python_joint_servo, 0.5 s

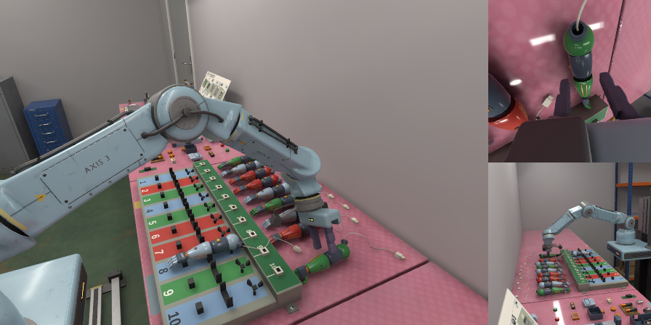R joints -21 66 -20 65 -29 65 -5, 708 35 9, 2 -47 -88, 9 -88 47, 42. Torso joints 513. Base. Camera 347 -388 492, 34 83 -44, 92 -39 -3
arm.servo_j([-0.360, 1.153, -0.353, 1.140, -0.509, 1.128, -0.083])
arm.gripper.move(0.042)
torso.move(0.513)
base.move(0.000, 0.000, 0.000)

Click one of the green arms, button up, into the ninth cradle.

arm.servo_j([-0.357, 1.180, -0.372, 1.172, -0.500, 1.030, -0.007])
arm.gripper.move(0.041)
